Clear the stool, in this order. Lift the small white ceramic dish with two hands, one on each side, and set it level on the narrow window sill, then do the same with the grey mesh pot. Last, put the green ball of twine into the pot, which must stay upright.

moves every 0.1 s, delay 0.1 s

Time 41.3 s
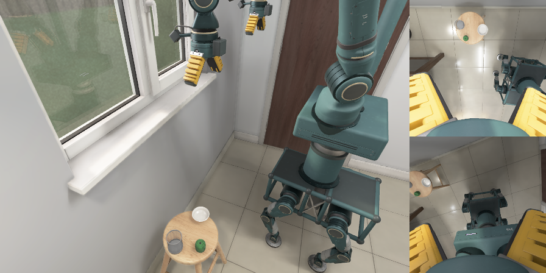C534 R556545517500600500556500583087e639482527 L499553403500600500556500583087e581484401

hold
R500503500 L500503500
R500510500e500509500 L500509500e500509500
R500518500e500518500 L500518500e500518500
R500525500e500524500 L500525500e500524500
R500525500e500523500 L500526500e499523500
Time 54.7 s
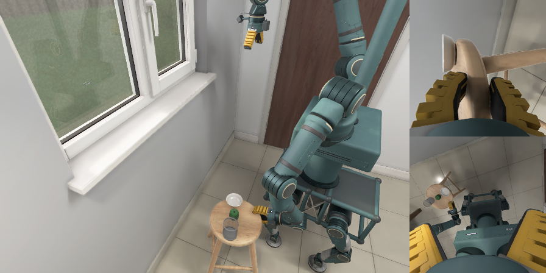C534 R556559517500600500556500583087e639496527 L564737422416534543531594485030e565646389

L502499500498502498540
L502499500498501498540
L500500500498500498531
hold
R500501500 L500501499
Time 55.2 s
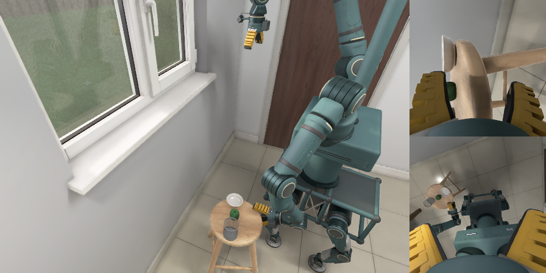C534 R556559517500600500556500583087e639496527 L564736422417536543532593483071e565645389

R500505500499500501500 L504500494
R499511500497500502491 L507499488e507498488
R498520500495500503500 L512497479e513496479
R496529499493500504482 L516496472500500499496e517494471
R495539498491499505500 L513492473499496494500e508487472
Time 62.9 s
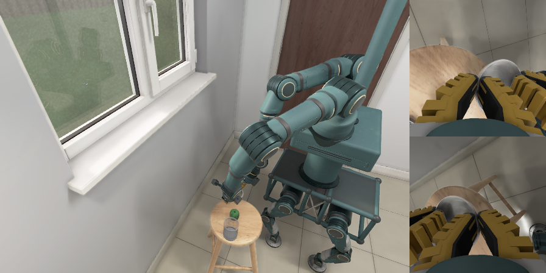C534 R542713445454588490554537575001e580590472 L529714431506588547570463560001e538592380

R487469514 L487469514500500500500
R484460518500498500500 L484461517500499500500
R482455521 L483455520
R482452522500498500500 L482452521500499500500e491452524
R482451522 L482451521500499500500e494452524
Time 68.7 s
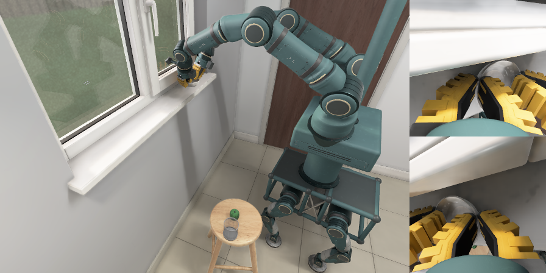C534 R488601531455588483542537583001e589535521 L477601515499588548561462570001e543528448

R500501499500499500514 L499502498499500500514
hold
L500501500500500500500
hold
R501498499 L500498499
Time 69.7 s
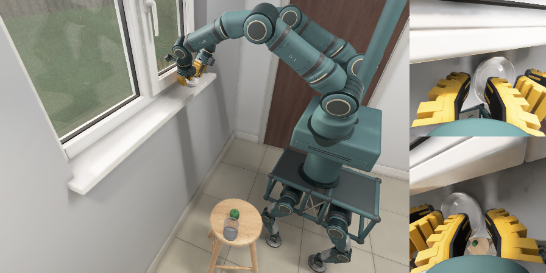C534 R490595531456588483542537583021e592530521 L478596512499588548561463570022e545525446

R536486466 L533486462500500500495
R540492460 L538492458
R538500460500501499495 L538500457
R534507461 L535508456499501500497
R530515462 L530515455498501500500
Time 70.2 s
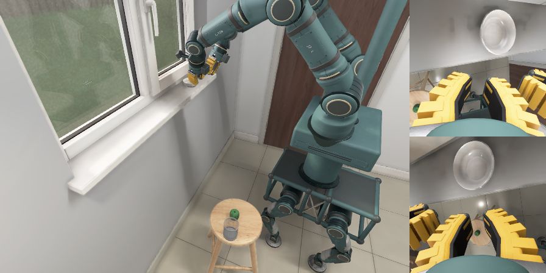C534 R508589515455588483542537583017e606511514 L493589494498588548561463570019e557509429

R526522465499500500500 L525522454497500500500
R521528467 L521529455497500501500
R516531471499501501500 L516532457497500501500
R513535473 L513536458497500501500
R511537476 L510538459497499502500
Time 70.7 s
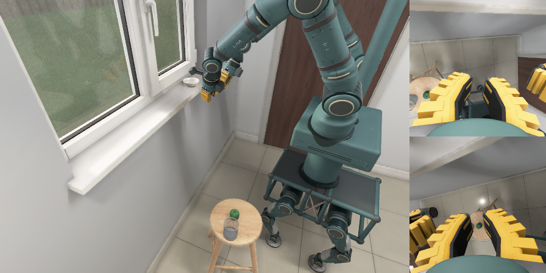C534 R520600497454587483543538582017e610507507 L506601471497590544562467571017e564504416

R509540477499500500500 L509541459497499502500
R507541478498500501500 L507542459496499503500
R507541479 L507542460496499503500
R507540478499500501500 L508541461497498503500
R508540477500499502500 L509541460497498503500
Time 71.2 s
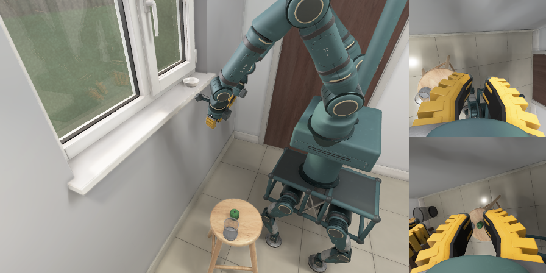C534 R525620485453586481543541581017e602514506 L510621450492592539562474574017e560509409

R508540477 L509541460497498504500
R509540477500498503500 L510541461497497504500
R508539476500498503500 L511540461498496504500
R509539475500497503500 L512540460498496505500
R509538476500497503500 L512539461498496505500
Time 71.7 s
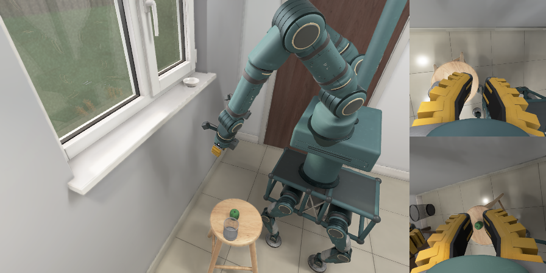C534 R529641473451585480539542582017e591527505 L515643430485593535560481578017e553521393

R510538475500497504500 L514540460498495505500
R511539474501496504500 L514540460498495506500
R511538474501496504500e483538490 L515539460498494506500
R511538474501496505500 L515539461498494506500
R510539475501496505500 L515540462498494506500
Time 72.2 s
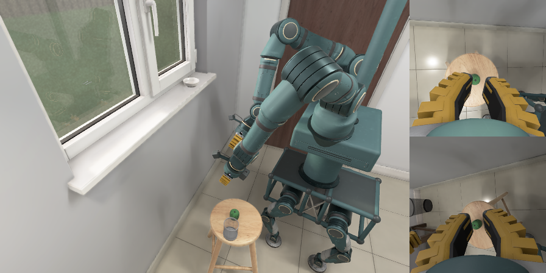C534 R534661460447582478531543585017e582544500 L522663410473592530555489583017e558542366

R510540474501495504500 L514542462498494506500
R509543476501496504500 L514544463498494506500
R507543479500496504500 L512544467498494505500e532553470
R506545481500496504500 L510545472498495505500
R503541486500497503500 L506543479499496504500
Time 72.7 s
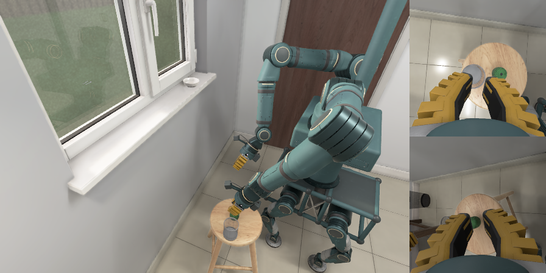C534 R539682448442578475522544587017e576566492 L529685391461589523546497589017e572567347

R501535491 L502536487499497502500
R499527496500499501500 L500527493
R499516499 L499516498
R499507501
L500502500
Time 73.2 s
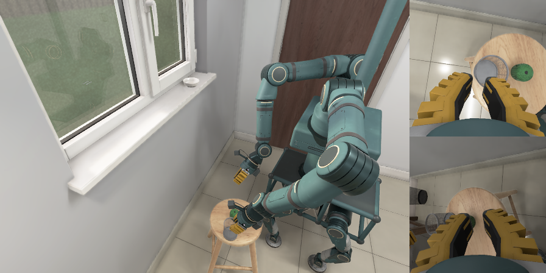C534 R539698443441576474518544588017e576583488 L530701384457588520542500591017e578584343

L500500500500500501500
L500500500
L500500500500500500500
L498501501
L496505502
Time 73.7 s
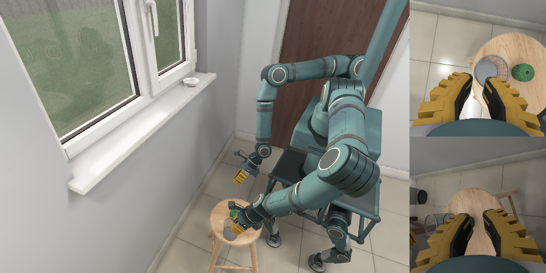C534 R539698444441576474518544588017e576583488 L531702384457588520542500591017e579585343

L493510503
L489517504
L488521505
L490523505
L493520503
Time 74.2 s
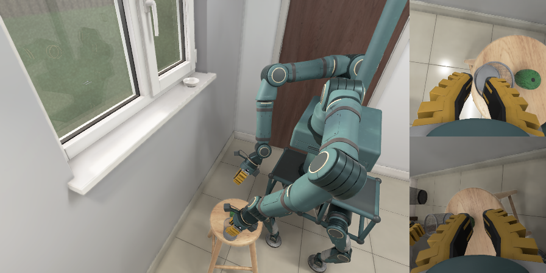C534 R539698444441576474518544588017e576583488 L526708386457588520543500591017e575591345

L495515502
L497510501
hold
hold
L500500501500500500491
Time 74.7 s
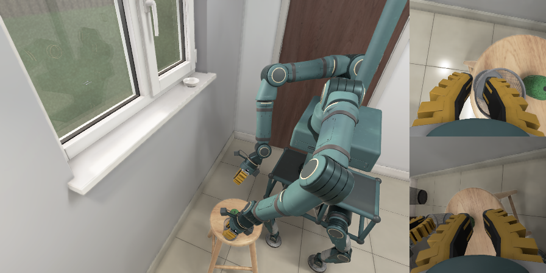C534 R539698444441576474518544588017e576583488 L524715387457588520542500591017e573598348

hold
hold
hold
hold
hold
L500500499500500500491
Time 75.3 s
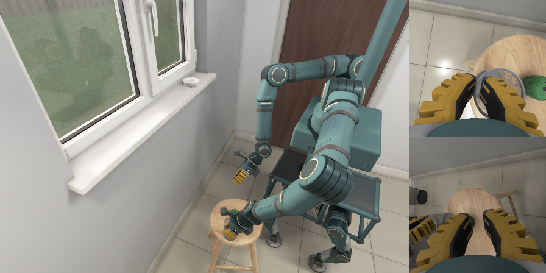C534 R539698444441576474518544588017e576583488 L524715387457588520542500591009e573598348

hold
hold
hold
L499501501
L497501503
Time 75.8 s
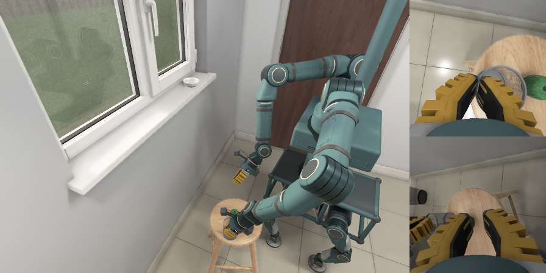C534 R539698444441576474518544588017e576583488 L524715387457588520543500591002e573598347

L494501506
L489501510
L485502514e487504509
L482502521500501500500e482506513
L482502526
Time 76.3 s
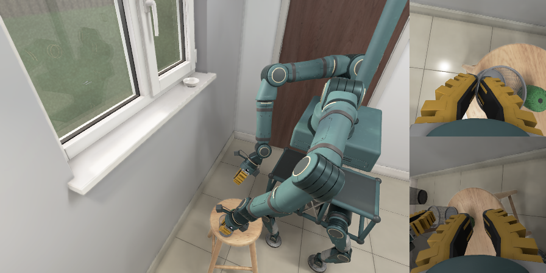C534 R539698444441576474518544588017e576583488 L519715392457588520543500590002e569598350

L483502532
L488501534
L494501536499501500500
L500502537
L507502536500501499500
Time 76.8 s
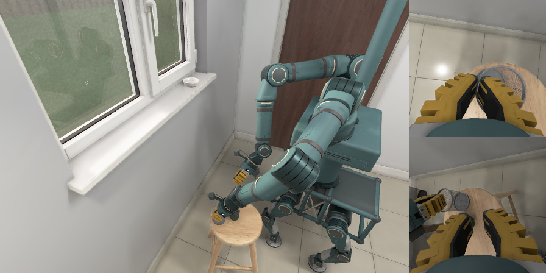C534 R539698444441576474518544588017e576583488 L513715408457588521544500590002e558600359

L511502534500501499500e492509511
L513501528
L513501523
L511502516
L508502511
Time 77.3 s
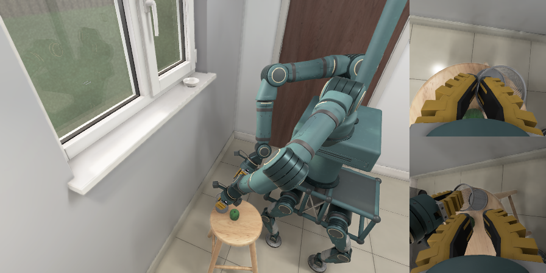C534 R539698444441576474518544588017e576583488 L518715423457588521545500590002e554604364

L505502506
L502502502500501500500
hold
hold
L500500500
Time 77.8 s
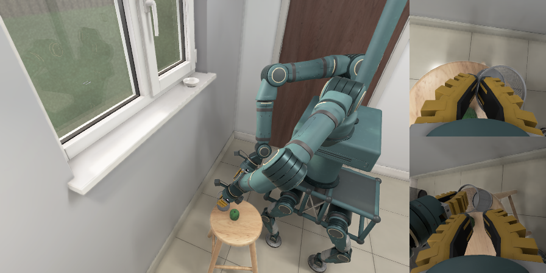C534 R539698444441576474518544588017e576583488 L520715425457588522545500589002e554605364

hold
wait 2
L500501500500500500510
L500501500500500500509
hold
hold
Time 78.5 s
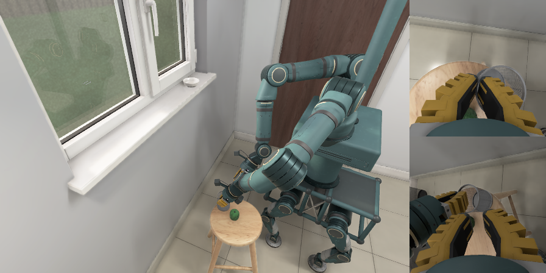C534 R539698444441576474518544588017e576583488 L520715425457588522545500589001e554605364

hold
R499501499 L500500500501501499500
R497503499 L500501499503502498500
R494506498 L499501499506503497500
R491508497 L499500499509505496500
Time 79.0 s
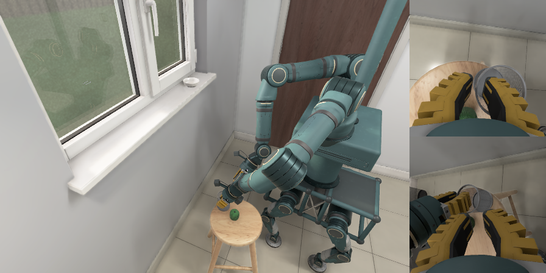C534 R538699443441576474518544588017e576584488 L520715425459588524546498589017e554605364

R487511496 L498500500511507494500
R485514495 L498500500513508493500
R484516495 L498500501515509492500
R484517495 L499500500515509492500
R486518495 L499500500513508494500
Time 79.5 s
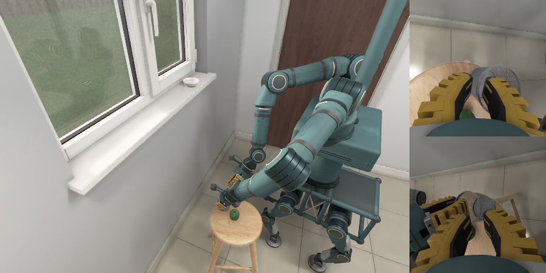C534 R532705441441576474518544588017e577591486 L519715425472585545555475580017e555603362

R487520496 L499500500511507495500
R491518497 L499500500509505496500
R493515498 L499500500506503497500
R496509499 L500500500503502498500
hold
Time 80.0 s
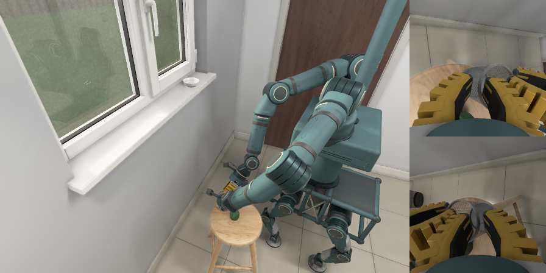C534 R526714439441576474518544588017e580602483 L518715425485577562560457568017e556606362

hold
R500499500500500500491 L500500500500500500492
hold
hold
hold
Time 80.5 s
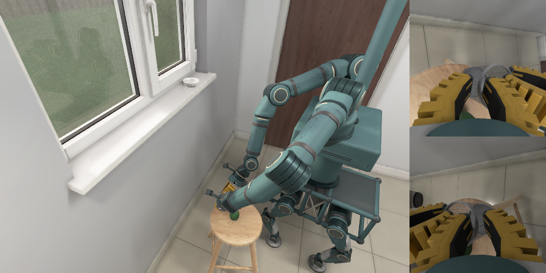C534 R526715439441576474518544588017e580603482 L518715425486576563560456567012e556606363

hold
hold
R500501501500500500491 L500501500500500500490
hold
hold
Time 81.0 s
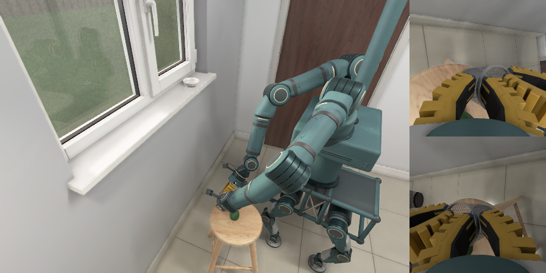C534 R525715439441576474517544588006e580603482 L519715425486576563560456566007e556606363

R500497501 L499497499
R500492501 L500491499
R500482501 L499481498
R501474501 L500474498
R500474501 L499473498
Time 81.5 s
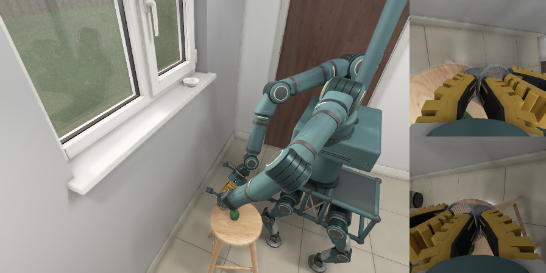C534 R526711439441576474518543588005e579599482 L519712426485577562560457567005e555602362

R500479501 L499479498
R500488501 L499487498
hold
hold
hold
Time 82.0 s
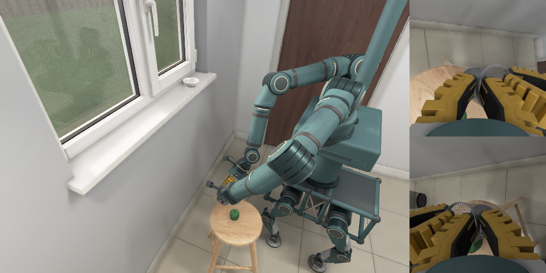C534 R525703439441576474518543588005e578590482 L518703425485577562560457567005e555594360

R498495503 L497494501
R495488506 L494487503501500500500
R489477509 L489476507
R485468512499499500500 L484467510
R481459516 L480458513501500499500
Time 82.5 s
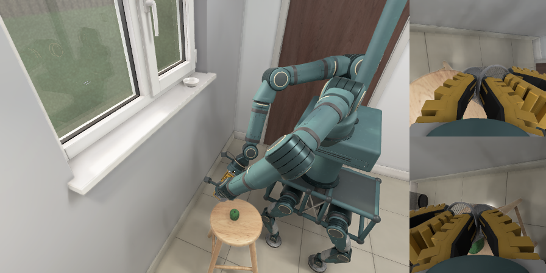C534 R522696441441576474518543588005e577586484 L515697428485577562560457568005e553590361

R478453518499498500500 L478452515501499499500
R478451519 L478450516501499500500
R479450520 L478449517
R479449520499499500500 L479448517501500500500
R480449520499498500500 L480448517501499500500
